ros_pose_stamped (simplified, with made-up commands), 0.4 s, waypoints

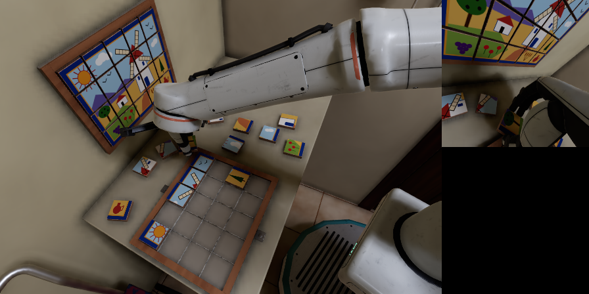R 693 199 904, 1 1 -100, 81 -59 0, 50, tips 21 31 176, 33 101 178, 9 102 177, -14 60 80, -31 59 73. Base. Camera 291 412 1437, 46 -39 -79, -72 -69 -8
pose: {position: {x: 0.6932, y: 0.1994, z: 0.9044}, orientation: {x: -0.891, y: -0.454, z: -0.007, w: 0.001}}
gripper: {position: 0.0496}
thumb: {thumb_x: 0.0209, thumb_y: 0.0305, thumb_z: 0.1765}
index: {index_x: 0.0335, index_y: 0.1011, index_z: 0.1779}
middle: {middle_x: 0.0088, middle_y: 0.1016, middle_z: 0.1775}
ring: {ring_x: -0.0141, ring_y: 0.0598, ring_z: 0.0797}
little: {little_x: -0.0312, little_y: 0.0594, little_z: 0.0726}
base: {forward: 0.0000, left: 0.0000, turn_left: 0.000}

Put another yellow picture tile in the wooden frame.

pose: {position: {x: 0.6173, y: 0.2612, z: 0.9042}, orientation: {x: -0.934, y: -0.356, z: 0.000, w: 0.000}}
gripper: {position: 0.0347}
thumb: {thumb_x: 0.0230, thumb_y: 0.0479, thumb_z: 0.1729}
index: {index_x: 0.0327, index_y: 0.0918, index_z: 0.1759}
middle: {middle_x: 0.0082, middle_y: 0.0942, middle_z: 0.1755}
ring: {ring_x: -0.0151, ring_y: 0.0615, ring_z: 0.0789}
little: {little_x: -0.0307, little_y: 0.0594, little_z: 0.0726}
base: {forward: -0.0001, left: -0.0003, turn_left: 0.000}
